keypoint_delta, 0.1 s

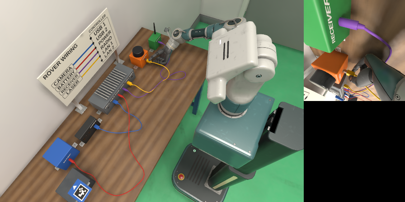R -105 941 782, -87 0 -50, -1 100 1, 3, tips 17 33 125, 16 58 125, 7 45 63, -10 43 57, -22 41 51. Base. Camera 1804, -9 88 47, 99 11 0

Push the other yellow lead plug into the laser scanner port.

R496500502500504501501495500t501509498i501491497m500500501r500500499l500500500 B500500500
